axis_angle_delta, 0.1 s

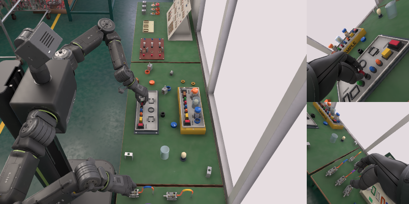R 388 -366 191, 0 0 -100, 97 25 0, 28, tips 12 19 104, 20 59 106, 5 60 105, -8 34 55, -18 33 50. L 433 189 54, 0 -1 -100, -98 18 -1, 1, tips 12 -31 104, 20 -49 106, 5 -41 104, -8 -36 47, -18 -35 43. Base. Camera 494 -762 1090, 0 68 -74, 100 1 1

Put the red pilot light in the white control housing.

right position: 0.1 0.0 0.0; gripper: 2.9; thumb: 0.0 0.0 0.0; index: 0.0 0.0 0.0; middle: 0.0 0.0 0.0; ring: 0.0 0.0 0.0; little: 0.0 0.0 0.0
left position: -0.3 0.1 -0.4; rotation: 0.17 0.61 0.78 0.6; gripper: 0.0; thumb: 0.2 -0.6 -0.2; index: -0.1 0.9 -0.3; middle: 0.1 -0.2 0.1; ring: 0.0 0.0 0.0; little: 0.0 0.0 0.0
base: 0.0 0.0 0.0
